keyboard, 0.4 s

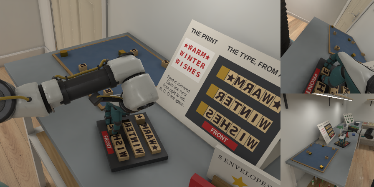R -47 602 633, -13 99 -4, -31 0 95, 28, tips 15 25 124, 24 68 125, 6 68 125, -10 43 59, -21 39 53. Base. Camera 635, 4 60 80, 100 -6 0

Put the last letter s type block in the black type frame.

> d4 r38 w1 e15 l5 ring 0 -3 4 little 0 0 5
